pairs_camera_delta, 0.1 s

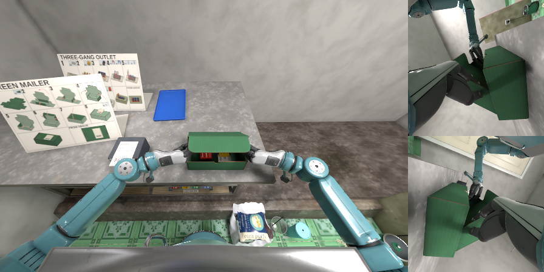R 157 39 539, -46 -44 77, -87 4 -49, 0, tips 12 37 123, 22 48 124, 5 55 122. L -58 38 538, 45 -45 77, -87 -3 49, 0, tips 13 -39 123, 21 -49 124, 5 -58 122. Base. Head 0 50. Camera 1391, 0 -64 -77

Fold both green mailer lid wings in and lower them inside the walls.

R: position x=+1 y=-1 z=+0 rotation rx=-1.5 ry=-0.4 rz=-3.2 thumb thumb_x=+12 thumb_y=+28 thumb_z=-13 index index_x=-3 index_y=-19 index_z=-10 middle middle_x=+0 middle_y=-3 middle_z=-1 | L: position x=-1 y=+1 z=-1 rotation rx=-1.7 ry=+0.6 rz=+3.2 thumb thumb_x=+10 thumb_y=-26 thumb_z=-12 index index_x=-2 index_y=+20 index_z=-11 middle middle_x=+0 middle_y=+0 middle_z=+0 | base forward=+0 left=+0 turn_left=+0.0
